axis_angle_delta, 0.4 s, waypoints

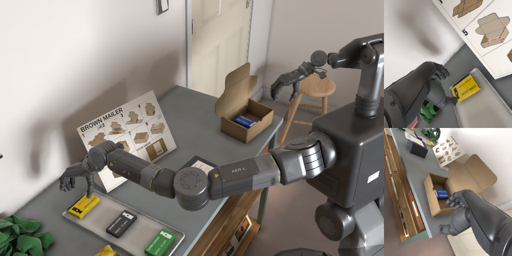R 517 -188 911, 7 15 -99, 41 90 17, 61, tips 15 9 125, 22 85 125, 3 84 125, -13 85 122, -28 87 109. L 509 750 869, -5 21 -98, -89 -44 -5, 61, tips 15 -9 124, 21 -85 126, 4 -84 126, -13 -86 121, -28 -87 110. Base. Camera -501 959 1831, 68 -44 -59, -55 -84 0

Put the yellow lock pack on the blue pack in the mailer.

right position: 0.0 0.0 0.0; thumb: 0.0 0.0 0.0; index: 0.0 0.0 0.0; middle: 0.0 0.0 0.0; ring: 0.0 0.0 0.0; little: 0.0 0.0 0.0
left position: -0.5 -0.1 -6.9; rotation: -0.11 0.10 0.99 0.5; gripper: 6.1; thumb: 0.0 0.0 0.0; index: 0.0 0.0 0.0; middle: 0.0 0.0 0.0; ring: 0.0 0.0 0.0; little: 0.0 0.1 0.0
base: 0.0 0.0 0.0
